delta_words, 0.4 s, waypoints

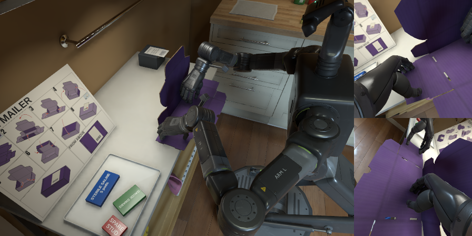R 88 699 831, 0 100 7, -65 6 -76, 26, tips 15 26 124, 21 66 126, 4 68 125, -13 68 121, -27 70 109. L 7 698 614, 8 97 21, 92 1 -39, 63, tips 15 -8 124, 21 -85 125, 4 -88 126, -13 -86 121, -27 -88 109. Base. Camera 1539, 1 70 71, 100 -2 0

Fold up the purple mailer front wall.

R right 31 up 11 away 20 tipnear 5 cw 1 tipleft 3 open 4t500501501i500506500m500500500r500500500l500501500 L left 1 down 7 near 1 tipnear 1 tipright 1 close 2t500499500i500500500m498503501r500501500 B500500500
